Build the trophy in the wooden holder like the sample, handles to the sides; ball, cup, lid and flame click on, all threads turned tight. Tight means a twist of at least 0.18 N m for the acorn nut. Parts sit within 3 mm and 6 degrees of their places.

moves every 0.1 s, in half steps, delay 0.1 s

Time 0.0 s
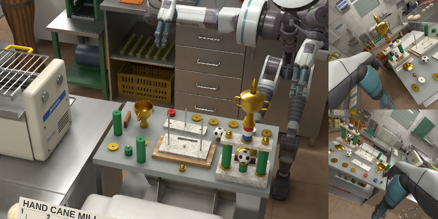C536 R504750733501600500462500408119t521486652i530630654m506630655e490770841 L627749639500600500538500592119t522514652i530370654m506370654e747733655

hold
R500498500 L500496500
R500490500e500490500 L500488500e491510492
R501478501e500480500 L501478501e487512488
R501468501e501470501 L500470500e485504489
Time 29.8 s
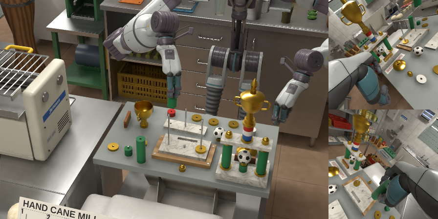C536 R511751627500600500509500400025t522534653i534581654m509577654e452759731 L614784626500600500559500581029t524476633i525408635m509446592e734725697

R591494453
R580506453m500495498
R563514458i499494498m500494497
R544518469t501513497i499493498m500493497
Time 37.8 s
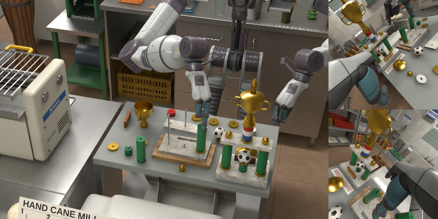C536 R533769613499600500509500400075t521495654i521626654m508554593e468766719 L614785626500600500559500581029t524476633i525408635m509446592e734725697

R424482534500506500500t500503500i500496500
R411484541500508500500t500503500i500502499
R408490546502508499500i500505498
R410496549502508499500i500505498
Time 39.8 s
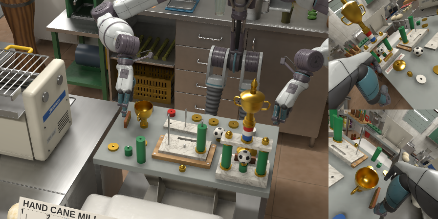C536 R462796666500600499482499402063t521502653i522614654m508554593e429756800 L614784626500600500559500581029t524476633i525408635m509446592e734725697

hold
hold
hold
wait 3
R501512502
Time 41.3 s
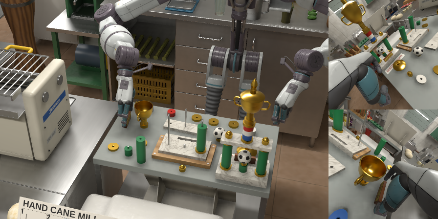C536 R461810667500600499482499402063t521502653i522614654m508554593e432761803 L614784626500600500559500581029t524476633i525408635m509446592e734725697

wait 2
Rt500502500i499497500
Rt500505500i499493500
Rt500505500
Rt500505500i500494500
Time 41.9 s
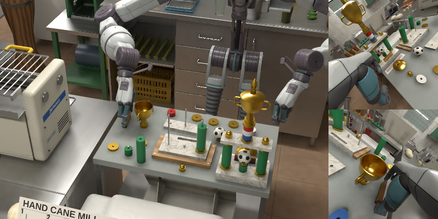C536 R461811667500600499482499402059t521504653i521611654m508554593e432761803 L614784626500600500559500581029t524476633i525408635m509446592e734725697

Rt500505500i500494500
Rt500505500i500494500
Rt500503500i501497500
Rt500509500i501491500m500500497
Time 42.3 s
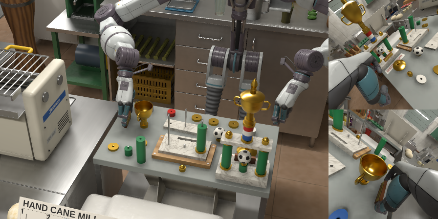C536 R461811667500600500482499402051t521508653i521605654m508554593e432761803 L614784626500600500559500581029t524476633i525408635m509446592e734725697

Rt501515500i502485500m500499496
Rt501517500i502483500m500500496
R500498500t501519499i502482499m500500496
R500488500m500500496
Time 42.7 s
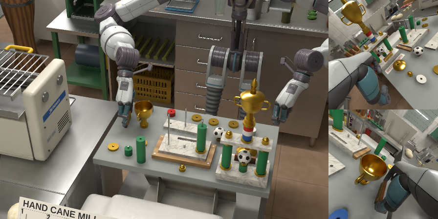C536 R461811667500600499482499402050t521509653i522604655m508554589e432761803 L614784626500600500559500581029t524476633i525408635m509446592e734725697

R500474500501496502500m500500496
R498454504501488502500m500500496
R497438510502480499500
R496418515502472499500m500500496 L500500500
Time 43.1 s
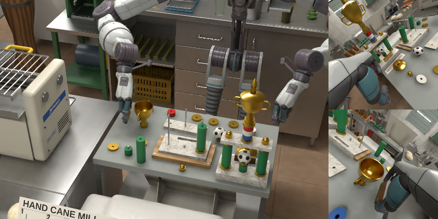C536 R461803667499600500487500401049t522509653i522604655m508554583e430758803 L614785626500600500559500581029t524476633i525408635m509446592e734725697

R499404520502464499500
R511398519499462498500
R529402516500462497500m500501498
R551416506502464499500
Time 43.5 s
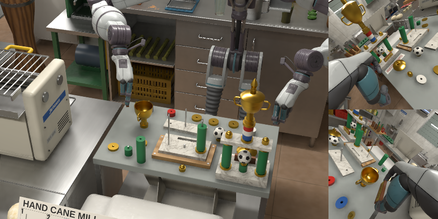C536 R462783671499600499513500401049t521509653i522604655m508554580e424743805 L614784626500600500559500581029t524476633i525408635m509446592e734725697

R567430491502464499500
R581452477502462499500
R591472465502462499500
R594494456502464499500
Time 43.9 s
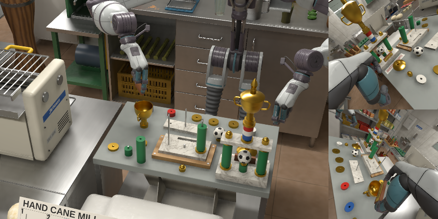C536 R477770669499600500539500408050t521509653i522604655m508555579e424744796 L614784626500600500559500581029t524476633i525408635m509446592e734725697

R591506448502464499500
R586520444500462497500
R582530442500462497500
R574540442500464500500
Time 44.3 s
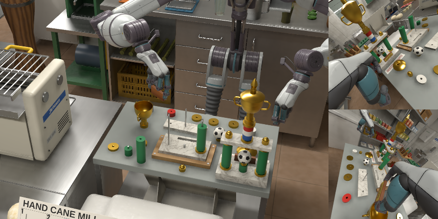C536 R496773657500600500563500423050t521509653i522604655m508555579e431756773 L614785626500600500559500581029t524476633i525408635m509446592e734725697

R572546442500464500500
R566554441500464500500
R562558439499464498500
R555562439499464498500
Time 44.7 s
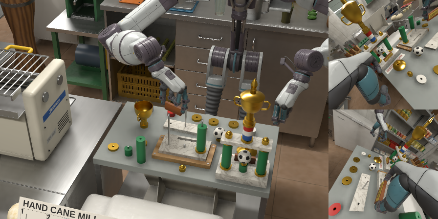C536 R512783645499600501582501443050t521510653i522604655m508555579e442764754 L614784626500600500559500581029t524476633i525408635m509446592e734725697

R549564441500466500500
R540558445498470501500
R532552455498474501500
R520538469500480500500
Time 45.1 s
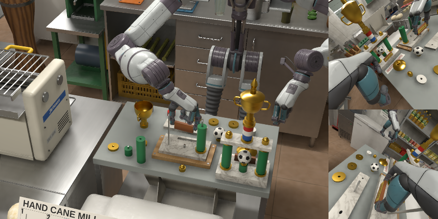C536 R522797632500600500594500465050t521510653i522604655m508555579e453769739 L614785626500600500559500581029t524476633i525408635m509446592e734725697

R511526480500488500500
R504514492497494500500
R502504499
R500498500
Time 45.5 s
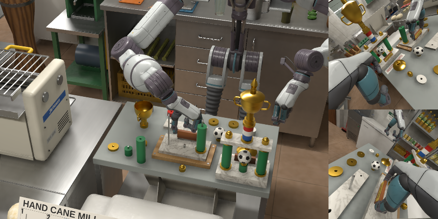C536 R524802629500600500596500473050t521510653i522604655m508555579e458770733 L614785626500600500559500581029t524476633i525408635m509446592e734725697

hold
Rt502518499m500501500
hold
hold
R502500499
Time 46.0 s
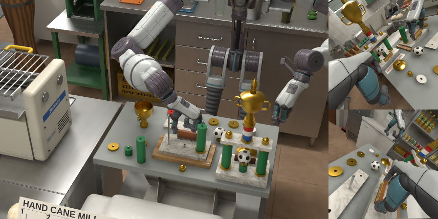C536 R524801629500600500596500473050t522509653i522604655m508556579e458770734 L614785626500600500559500581029t524476633i525408635m509446592e734725697

R503502498497502500500
R503508498496502498500
R502514499496500498500
R500516500
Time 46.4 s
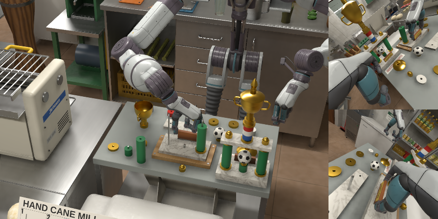C536 R525802628501600498596499472050t522509653i522604655m508556579e458771734 L614784626500600500559500581029t524476633i525408635m509446592e734725697

R500512500
R500508500
hold
hold
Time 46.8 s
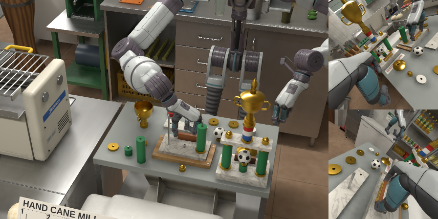C536 R525805628501600497596498472051t522509653i522604655m508556579e459772735 L614785626500600500559500581029t524476633i525408635m509446592e734725697

Rt501514499i501487499 L488508511502504503500t500501501i499499501
Rt500505500i500496500 L473516524505508507500
Rt500499500i500501500 L456526538507512510500
R500496500 L444532549511516512500
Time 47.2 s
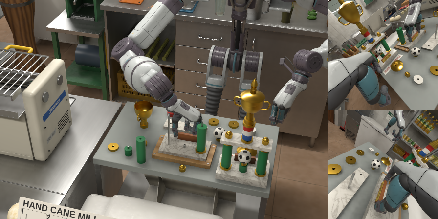C536 R525805628501600497596498472051t522509653i521604655m508556579e459772735 L611786629498600502561500579030t524476634i524407636m509446592e733726696

R500480500t500499500 L437538557512520514500
R500464500500502500500t500499500i500501500 L434540559513522515500
R492450506500506500500t500497500i500503500 L432540560515522514500e476530483
R482448515501512502500t500495500i500506500m500499504 L431542561515522514500e471532479
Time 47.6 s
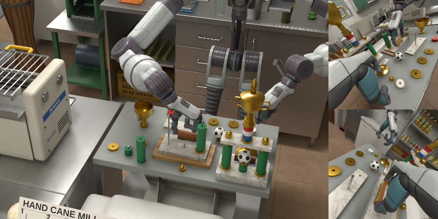C536 R525801628501600497596498472054t522507653i521606655m508556579e458771735 L597794641490599511572500570030t524477634i524407636m509446592e730733694

R457446533501520502500t499497500m500498508 L432540560515520514500
R435450546502526499500t499500500i500502500m500498509 L436542558515520511500
R418454551502528499500m500500508 L441534552514518510500
R411462551502530499500m500500506 L450528543511514509500
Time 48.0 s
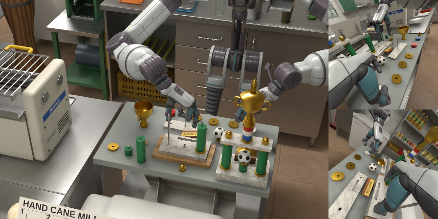C536 R516789634500600497591499459059t522503653i521611655m508554586e450767742 L583803654484596524582500558030t524477634i524407636m509446592e723741689

R406472547500530500500 L465522530509510506500
R404478541500530500500m500500502 L478514521505506504500
R401482536503530500500 L488506511504504502500
R398488533503530500500
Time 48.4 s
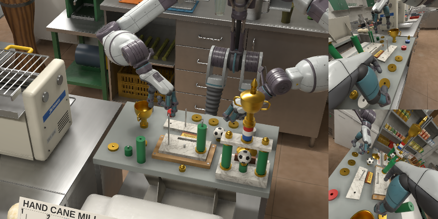C536 R496782644499600498579499439058t521504653i521611655m508554592e438762759 L574807662482593532586500551030t524477634i524407636m509446592e718746687

R396494530502528499500
R394498526500528500500
R393502522500530500500
R395506521501530502500
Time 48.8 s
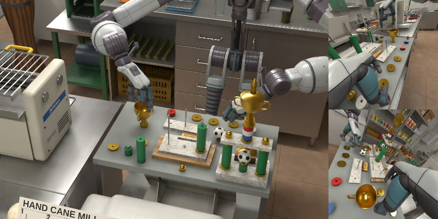C536 R473781651500600499564499423058t521504653i521611655m508554592e431756775 L574808662482593533587500550030t524477634i524407636m509446592e717747687

R402514518503526500500
R416516513500522500500
R438516510500516500500
R457512508501510502500e491484521
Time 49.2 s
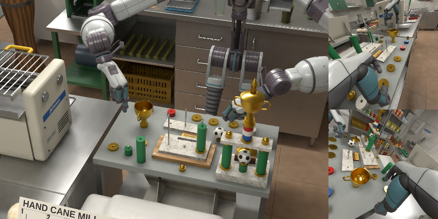C536 R452783655500600500548500412058t521504653i521611655m508554592e427751786 L574808662482593533587500550030t524477634i524407636m509446592e717747687

R478508503
hold
R500500500
hold
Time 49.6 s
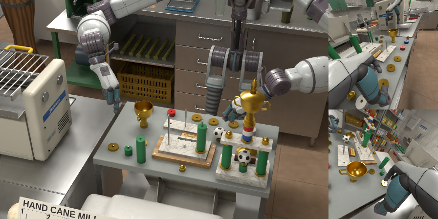C536 R446785656500600500544500410058t521504653i521611655m508554592e426749788 L574808662482593533587500550030t524477634i524407636m509446592e717747687

L500502500
L499516498
L499532498
L499542498
L499542498e494510502
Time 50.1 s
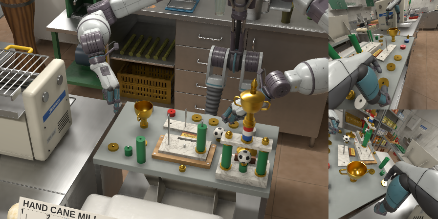C536 R446785656500600500544500410058t521504653i521611655m508554592e426749788 L574811662482593533587499550030t524477634i524407636m509446592e717748687

L499534498
L500522500
L501512502
hold
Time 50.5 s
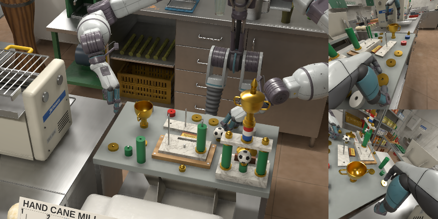C536 R446785656500600500544501410058t521504653i521611655m508554592e426749788 L573818661481593533587500550030t524477634i524407636m509446592e715750687

L501506502
hold
Lt500498500i500501500
Lt500495500i501505500
hold
Lt500496499i501505500
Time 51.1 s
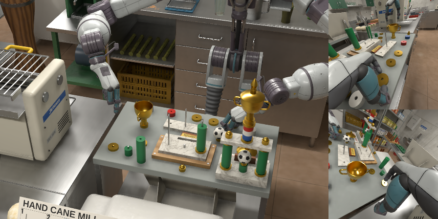C536 R446785656500600500544501410058t521504653i521611655m508554592e426749788 L573818661481593532587500550027t524475634i525409635m509446592e716750687

Lt499496500i500505500
Li500505500
Lt500501500i500501500
Lt500499499i500502499m500500497
L500502500t500496498i500504498m500501496
L501492502t500496499m500500496
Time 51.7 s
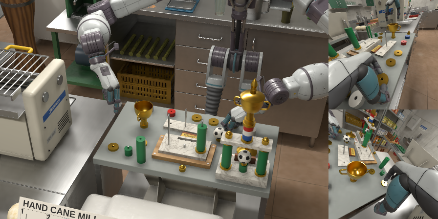C536 R446785656500600500544500410058t521504653i521611655m508554592e426749788 L573819662482593533587500550022t524472633i525414635m509446592e715751687

L500478500t500495499i501506499m500500496
L489460495500498500500t500497500i501504500m500500496
L474448491500494500500t500499500i500502500m500500496
L455438485500486500500m500500496
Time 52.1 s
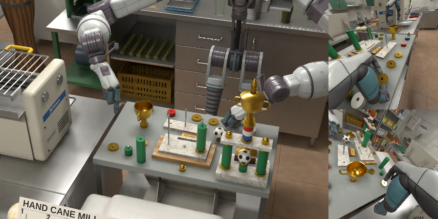C536 R446785656500600500544500410058t521504653i521611655m508554592e426749788 L573814661481593533586500550020t524471633i525414635m509446586e715749687

L441432476500478500500m500499498
L429430472500474500500t500498499i501503499
L426432469500472500500i501504499
L425434467499472498500t500497499m500500499e430510454
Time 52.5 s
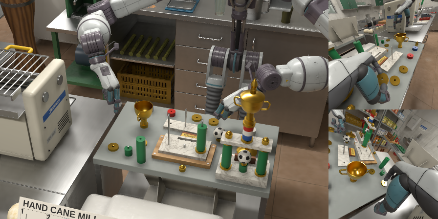C536 R446785656500600500544501410058t521504653i521611655m508554592e426749788 L561800657477593530578499562021t524471634i525414635m509445583e707751680

L424434466497474500500i500505498m500500498e424508451
L420438463497474500500t500496498m500500497e417508451
L421444461500472500500t500495498i501506498m500499497e410508453
L421442458498472501500e406502457
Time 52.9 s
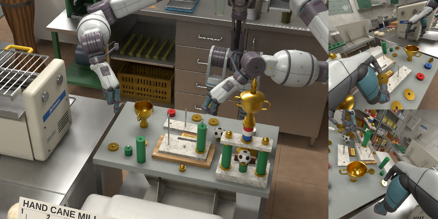C536 R446785656500600501544501410058t521504653i521611655m508554592e426749788 L544786649472593525564499577021t524471633i525415635m509445581e691753670

R500500500 L420446456497472500500e402498459
L419452452497472500500e397494462
L417458448499472498500e397492465
L419466445499472498500e396490471
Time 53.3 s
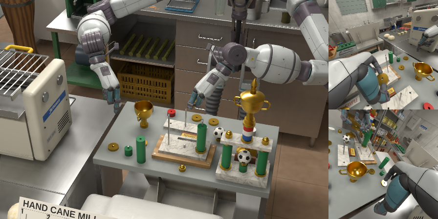C536 R446785656499600500544501410058t521504653i521611655m508554592e426749788 L527774639467593518547499588021t524470633i526414635m509444579e670753661

L420474442497474500500e399490476
L429488445497476500500e412492484
L442502453497480500500e429496489
L462506463498486501500
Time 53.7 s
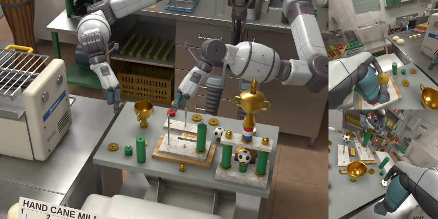C536 R446785656500600501544501410058t521504653i521611655m508554592e426749788 L510768627465593512529499596021t524470633i526414635m509444579e649750656

L477512475498490501500
L491510487
L498504497t500497499i500504499
Lt500499500i500502500m500501501
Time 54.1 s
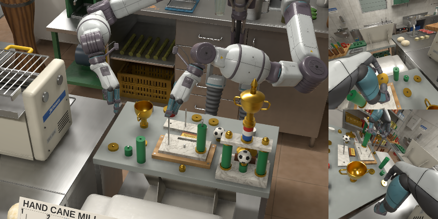C536 R446785656500600500544501410058t521504653i521611655m508554592e426749788 L504770621463593509521499598021t524470633i526414635m509444579e641751655

Lm500501503
Lt500499499
Lm500500503
hold
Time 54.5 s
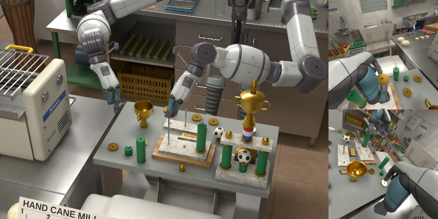C536 R446785656500600500544500410058t521504653i521611655m508554592e426749788 L504770621463593508521500598021t524471634i525414636m509445581e641751655

hold
L500506500
L500514500
L500518500
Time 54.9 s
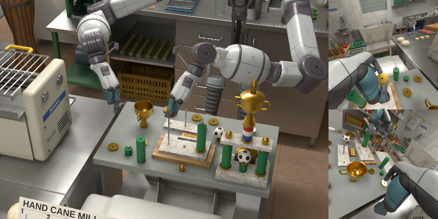C536 R446785656500600500544500410058t521504653i521611655m508554592e426749788 L504770621463593508521500598021t525470633i525414636m509445583e641751655

L500520500
L500530500
L500546500
L500564500e506524513
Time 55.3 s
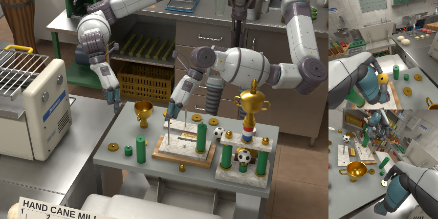C536 R446785656500600500544500410058t521504653i521611655m508554592e426749788 L504775621463593508521500598021t525470633i525414636m509445583e642753656

L500576500e508528514
L500582500e507534520
L501586502e505538521
L500580500e504534519
